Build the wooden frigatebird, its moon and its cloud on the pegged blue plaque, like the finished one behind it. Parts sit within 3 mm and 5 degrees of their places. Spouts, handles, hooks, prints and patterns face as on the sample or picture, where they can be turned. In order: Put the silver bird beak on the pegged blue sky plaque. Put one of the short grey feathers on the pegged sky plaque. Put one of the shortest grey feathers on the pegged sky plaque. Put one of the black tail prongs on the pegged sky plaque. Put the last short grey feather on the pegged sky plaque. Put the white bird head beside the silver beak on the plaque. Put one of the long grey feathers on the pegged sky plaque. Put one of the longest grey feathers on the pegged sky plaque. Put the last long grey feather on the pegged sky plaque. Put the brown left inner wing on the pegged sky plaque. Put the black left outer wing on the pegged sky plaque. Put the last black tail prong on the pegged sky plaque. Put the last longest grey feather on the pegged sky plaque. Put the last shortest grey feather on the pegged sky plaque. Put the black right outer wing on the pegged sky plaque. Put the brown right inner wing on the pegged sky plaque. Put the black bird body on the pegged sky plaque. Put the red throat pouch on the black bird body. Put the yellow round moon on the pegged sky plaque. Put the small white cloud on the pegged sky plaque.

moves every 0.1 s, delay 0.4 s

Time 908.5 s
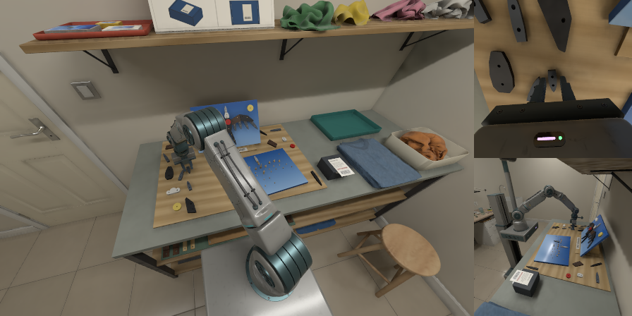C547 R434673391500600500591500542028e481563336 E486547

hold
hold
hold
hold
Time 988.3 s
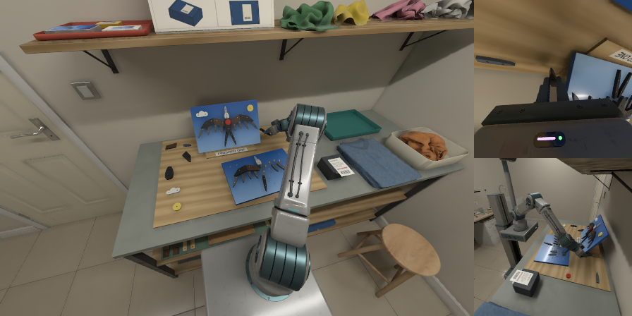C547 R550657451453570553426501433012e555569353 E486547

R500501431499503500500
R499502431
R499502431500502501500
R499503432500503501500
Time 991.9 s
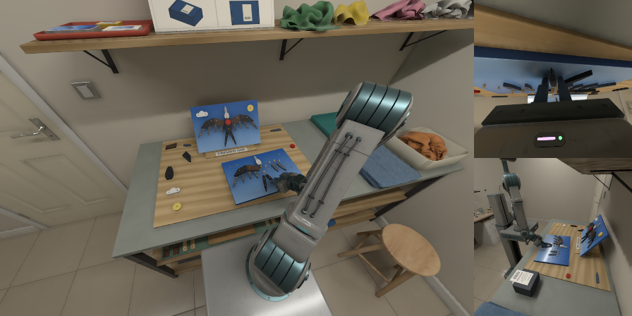C547 R550670368458570558419500442018e569541321 E486547

R508484541500504500540
R511487554500505500540
R512491561500506500540
R512494563500506500532e501511516
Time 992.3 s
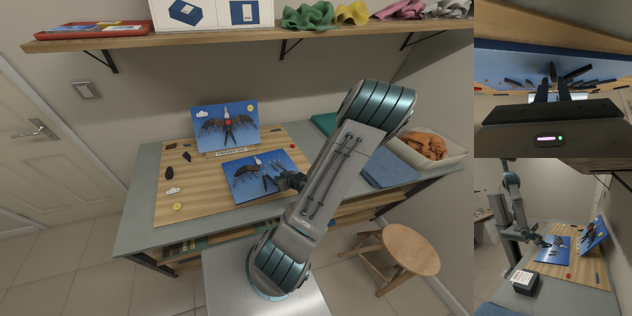C547 R550666370459570558418500443018e566539318 E486547

R512495563500507500500e503514519
R513496563500507500500
R513498563500506500500
R513500563500506500500
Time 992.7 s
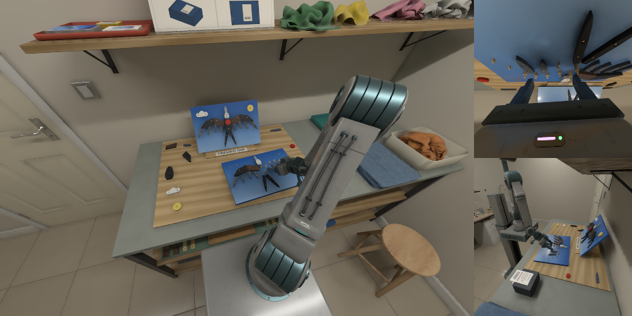C547 R554661389463571560415500448093e563539320 E486547

R512500563500507499500
R512501563501507499500
R512502563501506500500
R514503563500507500500
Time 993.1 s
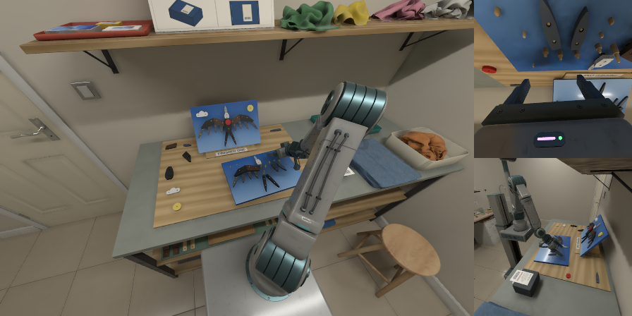C547 R559659414468571563410499456096e564545329 E486547

R514504563500507500500
R512506563500507499500
R514509562500506500500
R513510561500506500500
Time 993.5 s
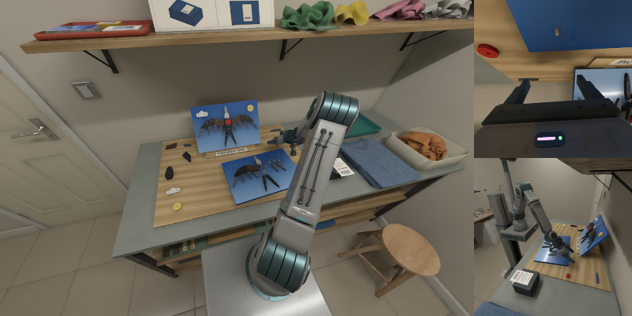C547 R564660439474571566407500464096e562556341 E486547

R512513553500506500500
R509515543501505499500
R506515527501503499500
R503513514
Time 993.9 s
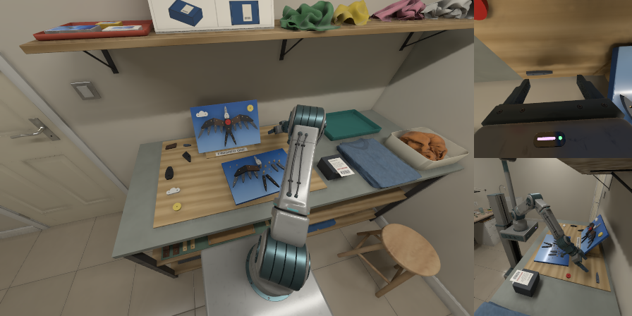C547 R569661464480571568404500472096e555573355 E486547

hold
R501503501
hold
hold
